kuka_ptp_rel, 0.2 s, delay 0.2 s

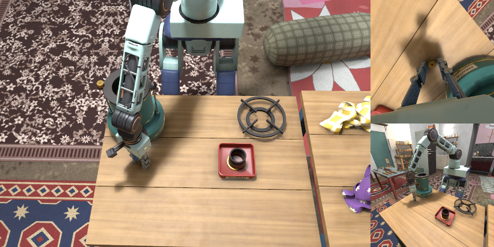R joints 20 58 -2 88 3 34 11, 536 -199 28, -1 0 -100, -56 -83 0, 35. Torso joints 388. Base. Camera 1042 11 1134, -51 -4 -86, -4 100 -3

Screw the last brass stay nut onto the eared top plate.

PTP_REL {A1 -0.01, A2 0.03, A3 0.00, A4 -0.05, A5 0.00, A6 0.03, A7 0.00}
GRIP(0.4)
